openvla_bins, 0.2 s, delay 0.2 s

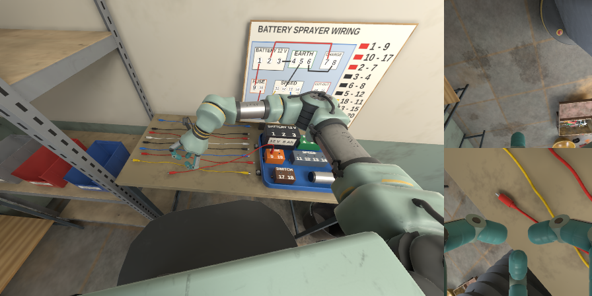R -143 46 557, -50 62 60, 86 29 41, 23, tips 0 -20 133, 17 9 133, -17 10 133. L -410 92 189, 0 64 77, 99 -13 11, 142, tips 0 82 147, 71 -41 147, -71 -41 147. Base. Head -10 50. Camera 531, 0 -64 -77

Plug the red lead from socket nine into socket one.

128 128 128 128 128 128 41 128 128 128 128 128 128 128 128 128 128 128 128 128 128 128 255 128 128 128 128 128 128 128 128 128 128 128 128 128 128
